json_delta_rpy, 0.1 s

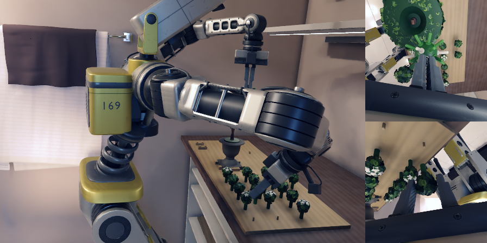R 299 -236 882, -33 49 -81, -81 -59 -3, 34. L 427 75 1123, 0 -1 -100, 85 -53 0, 4. Base. Camera -163 -886 1255, 33 91 -25, 94 -33 6

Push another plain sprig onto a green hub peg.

{"right": {"position": {"x": 2.9, "y": 9.4, "z": 13.1}, "rotation": {"roll": 3.3, "pitch": -2.2, "yaw": 0.3}, "grip": 0.29}, "left": {"grip": 0.00}}
